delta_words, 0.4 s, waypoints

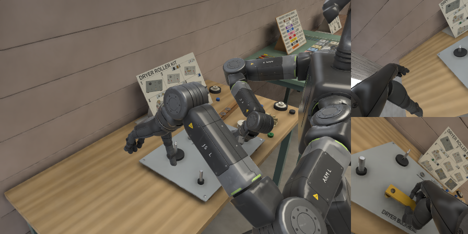R 200 725 878, 2 100 1, -77 1 64, 12, tips 18 28 107, 18 64 108, 6 45 62, -10 42 56, -22 41 51. L -57 470 584, 0 100 0, 82 0 -57, 96, tips 15 12 123, 21 -106 124, 4 -106 125, -13 -107 122, -28 -104 102. Base. Camera 774, 0 52 85, 100 1 0

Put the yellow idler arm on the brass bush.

R left 2 down 1 tipaway 1 close 12t500509496i501490495m500500500r500499501l500500500 L right 0 tipaway 0 B500500500
